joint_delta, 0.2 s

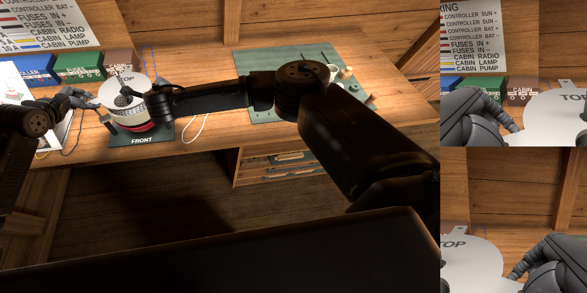R joints 77 4 -99 85 18 -70 137, 589 136 1001, 37 51 -77, 89 -43 14, 12, tips 13 21 105, 13 54 106, 6 38 53, -9 36 47, -18 35 43. L joints 14 48 -10 103 45 -48 54, 588 314 1000, 37 -52 -77, -90 -41 -14, 11, tips 12 -23 104, 13 -56 105, 5 -38 53, -8 -36 47, -18 -35 43. Torso joints 792. Base. Camera 121 -7 1445, 49 -8 -87, -15 -99 0

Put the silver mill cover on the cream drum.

R496504498504489502507488t501526491i505473488m500500500r500499500l500500500 L498498500501495502501489t501476491i505524490m500500500r500501500l501501501 B500500500
